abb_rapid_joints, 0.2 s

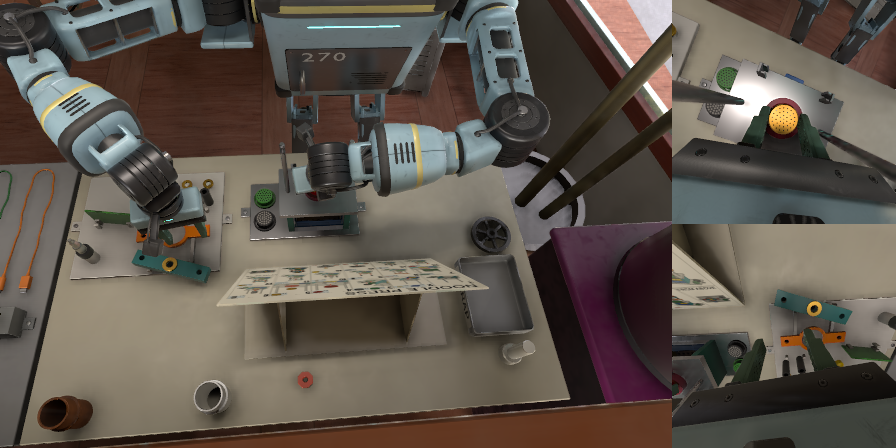R joints 126 63 -105 111 -87 84 -144, 464 -336 144, 0 0 -100, 18 -98 0, 54. L joints 111 4 -95 92 111 -82 -84, 342 -77 115, -42 -7 -91, -18 98 0, 40. Torso joints 429. Base. Camera 808 -98 866, -44 6 -90, 7 100 4
T_ROB_R: MoveAbsJ [126.0,63.3,-105.2,110.5,-86.7,83.6,-144.2], vmax, fine, tool0;
T_ROB_R: g_MoveTo 53.5;
T_ROB_L: MoveAbsJ [110.9,3.7,-95.1,91.8,111.4,-81.7,-84.3], vmax, fine, tool0;
T_ROB_L: g_MoveTo 39.9;
Set_torso [429.0];
Set_base [0.0,0.0,0.0];

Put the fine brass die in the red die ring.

T_ROB_L: g_MoveTo 53.9;
Set_base [0.0,-0.1,0.0];
